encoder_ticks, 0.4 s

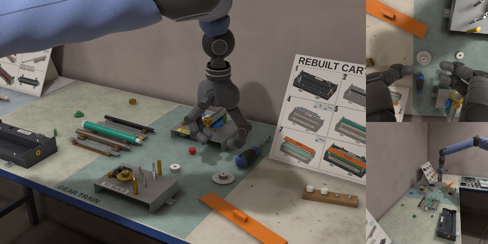R joints 109 46 -120 101 -71 10 32, 774 -340 112, -1 1 -100, -36 93 1, 52, tips 0 -38 161, 15 36 163, -15 36 162. Torso joints 696. Base. Camera 30 -1209 727, 53 73 -44, 80 -60 -4
3291,2569,677,3198,1236,2162,2417,52,0,-38,161,15,36,163,-15,36,162,696,0,0,2048

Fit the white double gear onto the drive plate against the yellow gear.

3239,2563,677,3171,1267,2126,2436,53,0,-39,161,15,37,163,-15,37,162,696,0,0,2048
